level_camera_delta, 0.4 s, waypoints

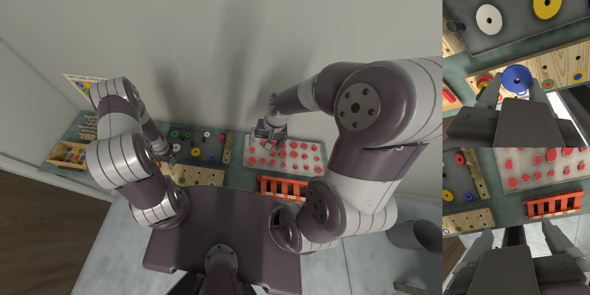R 169 556 317, 0 100 0, 99 0 -16, 94. L -266 772 345, 1 100 0, 79 -1 -61, 54. Base. Camera 875, 0 88 48, 100 0 0

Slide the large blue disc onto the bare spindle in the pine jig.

R500500500500500500500 L486506479500499500490 B500500500
